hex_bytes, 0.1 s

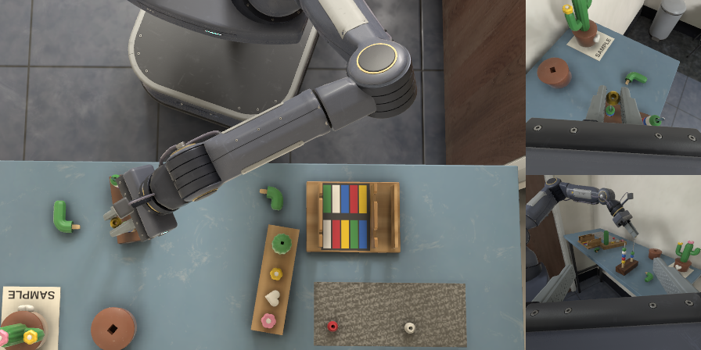R -518 1157 447, 76 11 -63, -63 -11 -77, 110. L -251 1247 86, -66 69 -29, -40 0 91, 19. Base. Camera 1434, 0 99 13, 100 0 0

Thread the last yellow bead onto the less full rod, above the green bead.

8008008008008008000007DD7FF81E800800800DD4800800800
